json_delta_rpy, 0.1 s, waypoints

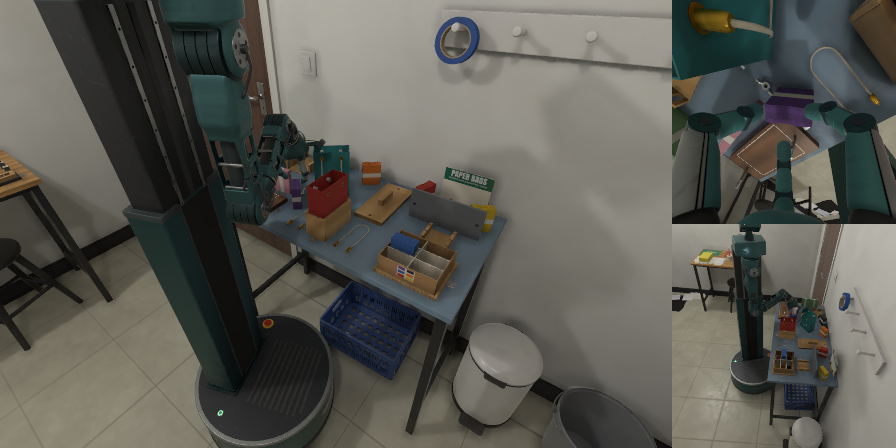R 53 359 125, -7 18 -98, -12 -98 -17, 54, tips 0 -35 153, 30 18 152, -31 18 153. Base. Camera 474 -566 680, -23 76 -61, 96 28 -2

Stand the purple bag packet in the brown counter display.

{"arm": {"position": {"x": 0.6, "y": 0.4, "z": -5.2}, "rotation": {"roll": 0.0, "pitch": 0.0, "yaw": -0.1}, "grip": 0.37, "thumb": {"thumb_x": 0.0, "thumb_y": -0.7, "thumb_z": 0.3}, "index": {"index_x": 0.2, "index_y": -0.2, "index_z": -0.1}, "middle": {"middle_x": 0.3, "middle_y": 0.1, "middle_z": 0.1}}, "base": {"forward": 0.4, "left": 0.0, "turn_left": 0.0}}
